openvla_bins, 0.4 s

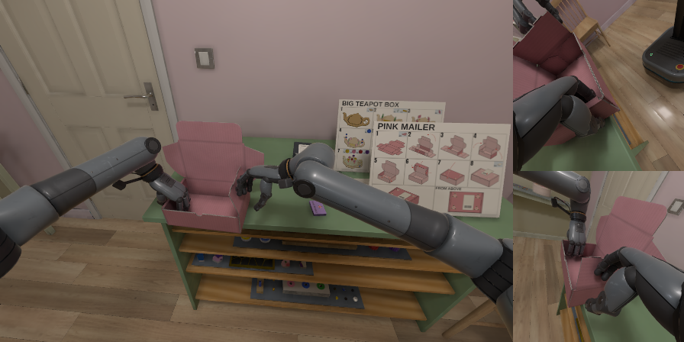R -19 77 596, -37 80 48, -67 -58 46, 48, tips 17 15 123, 27 79 124, 6 79 124, -15 79 121. L -271 136 690, -15 80 58, -98 -18 -1, 4, tips 13 -36 122, 24 -55 123, 6 -58 122, -14 -58 120. Base. Camera 1321, 0 -82 -57

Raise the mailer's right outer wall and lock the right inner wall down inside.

114 127 138 154 95 88 132 128 128 128 128 128 128 128 128 128 128 128 128 128 128 128 128 128 128 0 128 128 128 128 128 128 128 128 128 128 128 128 128 128 128
